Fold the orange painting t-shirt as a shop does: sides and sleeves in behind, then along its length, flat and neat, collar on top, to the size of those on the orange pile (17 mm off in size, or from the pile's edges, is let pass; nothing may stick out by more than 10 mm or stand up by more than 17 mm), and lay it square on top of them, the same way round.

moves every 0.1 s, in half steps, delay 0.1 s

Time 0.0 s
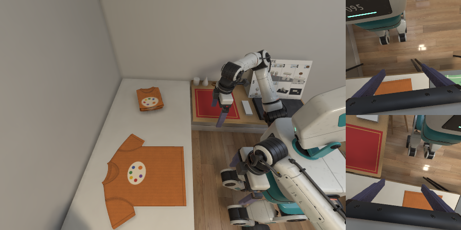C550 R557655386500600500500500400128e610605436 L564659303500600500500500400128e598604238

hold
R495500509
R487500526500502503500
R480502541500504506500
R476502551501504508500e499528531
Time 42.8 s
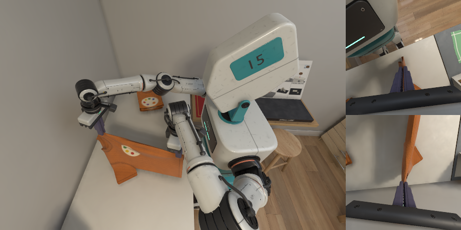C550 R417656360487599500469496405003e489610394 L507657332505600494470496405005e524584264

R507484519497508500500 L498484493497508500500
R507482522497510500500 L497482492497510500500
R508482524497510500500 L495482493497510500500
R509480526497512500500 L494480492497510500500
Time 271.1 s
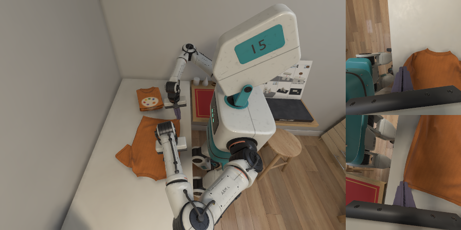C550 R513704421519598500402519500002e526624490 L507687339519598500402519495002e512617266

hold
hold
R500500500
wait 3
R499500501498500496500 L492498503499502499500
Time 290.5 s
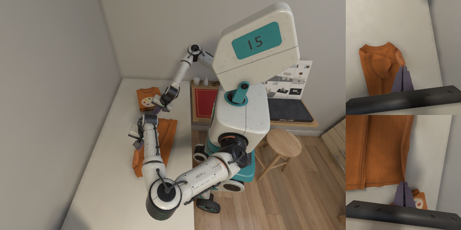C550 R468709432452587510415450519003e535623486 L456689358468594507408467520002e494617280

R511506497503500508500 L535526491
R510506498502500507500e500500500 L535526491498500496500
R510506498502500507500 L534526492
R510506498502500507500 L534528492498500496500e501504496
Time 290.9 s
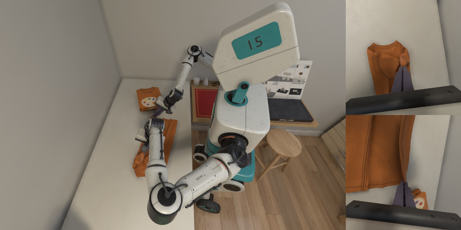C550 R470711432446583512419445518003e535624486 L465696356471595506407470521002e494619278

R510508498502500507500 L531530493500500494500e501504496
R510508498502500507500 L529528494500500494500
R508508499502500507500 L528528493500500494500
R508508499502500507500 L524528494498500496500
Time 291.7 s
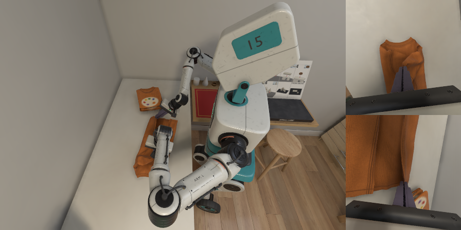C550 R474714431439578513424437517003e534627486 L476707353476597505405476521002e494623277

R503504500500500503500 L511520499500500497500
R503504500 L508516497
R503504500 L505512497
hold
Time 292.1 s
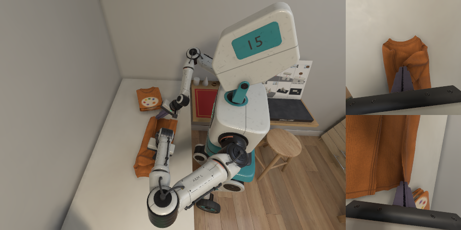C550 R474715431437577513425436516003e534629487 L478712353478597505405477521002e493625277

hold
hold
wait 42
R503500500 L501498501
R506500500 L504498501500500497500
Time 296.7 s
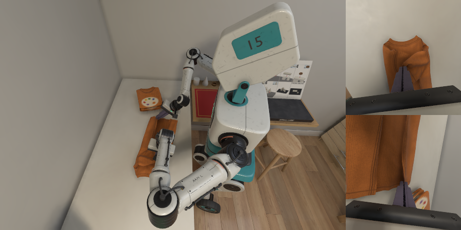C550 R475715431437577513425436516003e534629487 L479713353478597505405477521002e493625277

R506500500 L509498502498500496500
R508500499501502499500 L511498502498500496500
R510500498 L511498502498500496500
R510498498500500497500 L511498502500500494500
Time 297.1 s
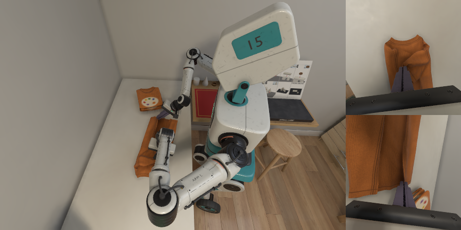C550 R476715431438577514425436517003e534629487 L480712353480598504404480521002e493625278

R513500498 L513500503500500494500
R513502498 L513502503498500496500
R510502498499500499500 L513504503498500496500
R510502498500500497500 L510504504498500496500
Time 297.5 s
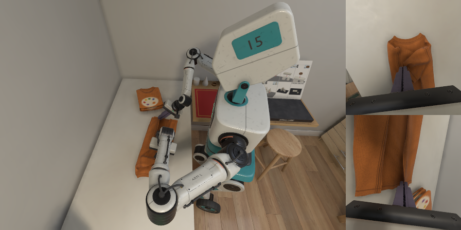C550 R479715430439578514424437517003e534629487 L483712354484599503404483521002e492625279

R507502498 L507504501500500497500
R504502498 L504504501500500497500
R504502498 L504502501
hold
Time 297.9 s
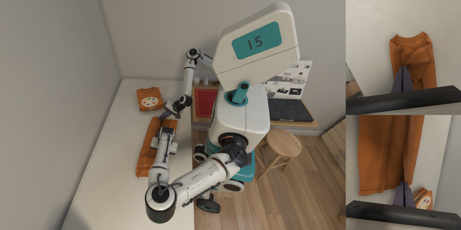C550 R480715430440579513423438517003e534629487 L485713354486599503403486521002e491625280

hold
hold
R496496502499500499511 L504502498500500500512e501494501
R492494503499500499521e503488500 L510502498500500500522
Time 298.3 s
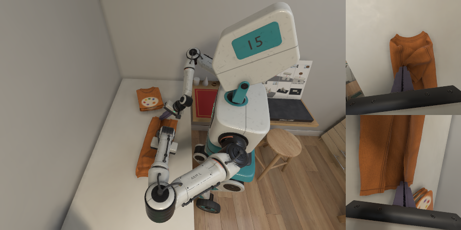C550 R480715430440579513423439517003e534629487 L485713354486599503403486521002e491624281

R490492502 L513500498
R492492501500500500518 L511502497500500500524
R493496502 L507502498
L503502500
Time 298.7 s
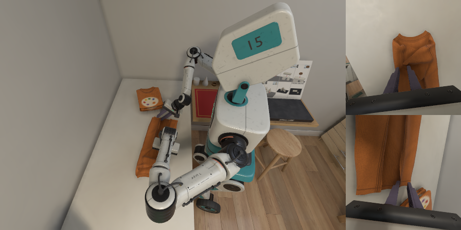C550 R478714430440579513423439517027e535627487 L488713354486599503403486521026e491624280

hold
L500500500
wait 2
R510492498 L503488500
R517486496 L507474498
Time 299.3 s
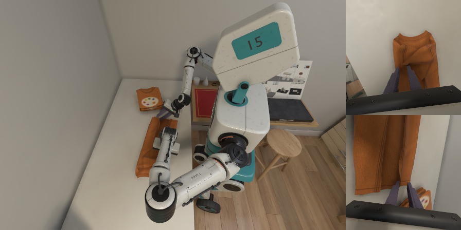C550 R478714430440579513423439517027e535627487 L488713354486599503403486521026e491624280

R520484496 L508470497
R521486495 L506474500
R520488496 L501480501
R517492496499502499500 L499484504500502500500
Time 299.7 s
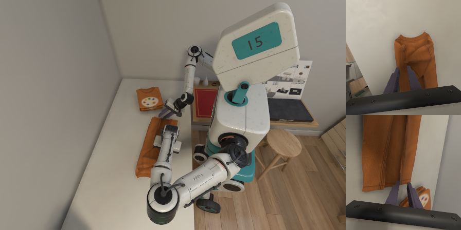C550 R483710429440579513423439517027e536625488 L489707354486599503403486521026e493621279

R517492496496506499500 L496486507499504499500
R517492496494508498500 L494486513499508499500
R515492498491510495500 L493486520499512499500
R515492498488514492503 L490488523497514497503
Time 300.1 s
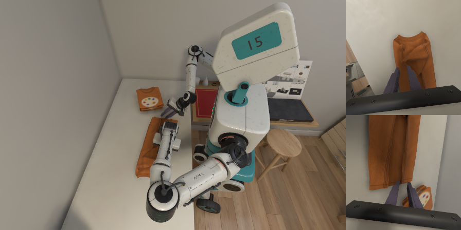C550 R487708428442580513423441523027e537624489 L488704356487599503404487526026e492620282

R515492498485518492500 L488488529497518497500
R515492498484522491500 L486488533497520497500
R517494496482524490500 L484490539497524497500
R515496498482526490500e507496507 L483490544498526496500
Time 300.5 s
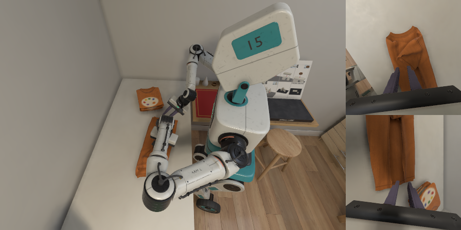C550 R491707428449585511424450541030e539625490 L485701363490599502409490540029e488618289

R514496499482528490500 L481492545498526496500e486490546
R513496498482530490500 L483492546497528497500
R513498498484528488500 L483494546497528497500
R513498498485526490503 L484498545498528496503
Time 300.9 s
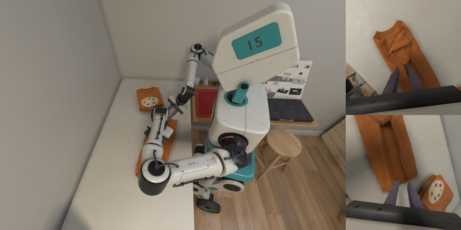C550 R493706428458590510431461561030e540624491 L482699372493600501418493556029e486617297

R513498498488526492500 L485500541498526496500
R511500497490524494500 L488500540500524497500
R511502497490522494500 L488500540500524497500
R510500498488522495500 L488502540498524496500
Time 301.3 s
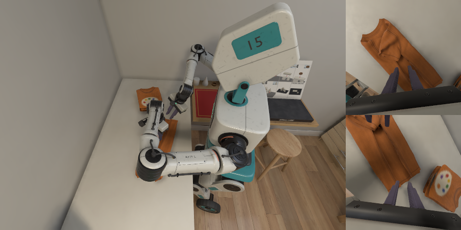C550 R496706427466594508444473578033e540626492 L478699382497600501432497574032e482618309

R510500498491522495500 L488502540498526496500
R510500498491522495500 L488502540500526497500
R511500497491522495500 L487502539500524497500
R510500498493522496500 L488502540500524497500e498504541
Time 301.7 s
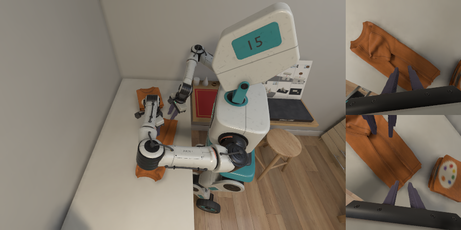C550 R498706426471595506455481587033e540627493 L476700390500600500446500584032e481620316

R508500499493522496500 L491502540500526497500e500506540
R507500498493522496503 L491504540500526497503e501508538
R507500498496520496500 L491504540501524496500
R507500498496520496500 L494504540500522497500
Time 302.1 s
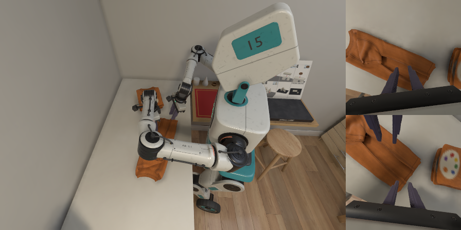C550 R500706426475597505471487595033e541628493 L474700399503600499464502593032e481622326

R507500498494520498500 L495504539501522499500
R507500498494518498504e501496501 L495504539501522499503
R507500498494518498500 L497504537501520499500
R504502498496518499500 L499506537501520499500
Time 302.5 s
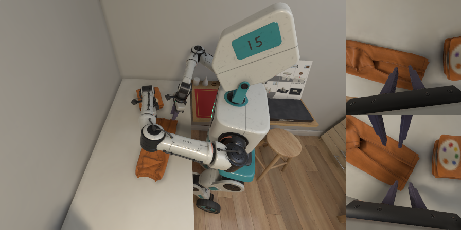C550 R502705426478597505485492599037e540628493 L472701408505600498481503598036e481625335

R504502498496516499500 L499506537501520499500
R504502498496516499500 L498508536501518499500
R504504501496516499500 L498510533501516499500
R504504501497514497503 L498510533501516499503
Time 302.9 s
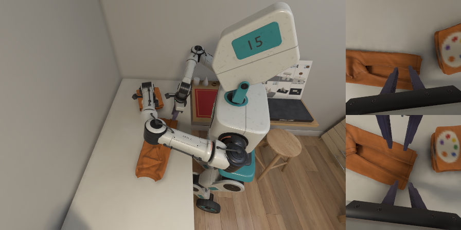C550 R503706425479598504499495600037e540628493 L472702416507600498496502600036e483628344

R504504498499514499500 L501510533503516500500
R504504498497514500500 L502510531503514500500
R504504498497512500500 L499510528501514499500
R503504500497510500500 L499512528501512499500
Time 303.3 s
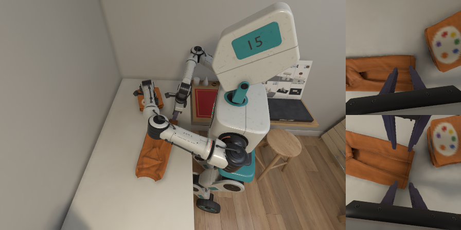C550 R504707425481598504511498599040e540629493 L472705424508600498509501600039e487632354

R501504499497510500500 L499512526501512501500
R501504499499510499500 L499510523501512501500
R500502500499508499500 L500508521501510499500
R501502501497508500500 L500508518501508499500
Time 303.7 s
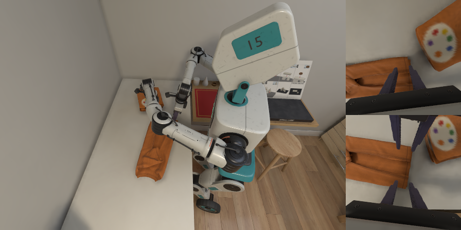C550 R504708425481598504518499598040e540630493 L472707429508600498518500598039e489634359

L501504511
hold
hold
hold
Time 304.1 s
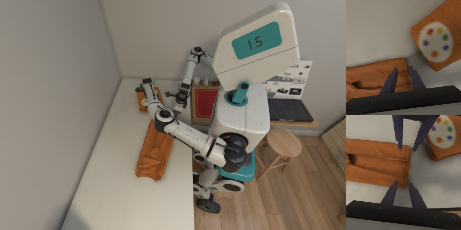C550 R505708425481598504521501598040e541630493 L472708431509600498521500598039e491635362

R504500498 L501502499500500500492
R508500497501500499500 L504504498
R513500498 L508506497e497492497
R517498496500500497500 L511508494e494494492
